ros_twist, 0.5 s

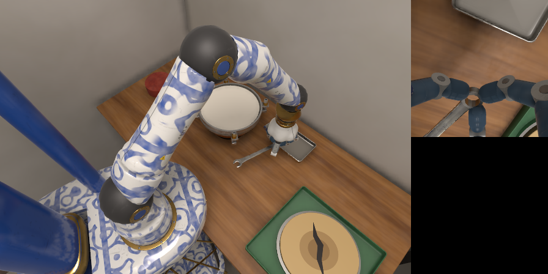R 525 115 880, 2 1 -100, 26 -96 -1, 15, tips 0 -20 131, 9 3 131, -15 6 130. Base. Camera 191 -252 1642, 13 54 -83, 94 -33 -7

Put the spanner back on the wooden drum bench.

twist: {linear: {x: 0.003, y: -0.043, z: -0.157}, angular: {x: 0.01, y: 0.00, z: 0.17}}
gripper: {position: 0.000}
thumb: {thumb_x: 0.000, thumb_y: 0.000, thumb_z: 0.000}
index: {index_x: 0.000, index_y: 0.000, index_z: 0.000}
middle: {middle_x: 0.000, middle_y: 0.000, middle_z: 0.000}
cmd_vel: {linear: {x: 0.000, y: 0.000}, angular: {z: 0.000}}
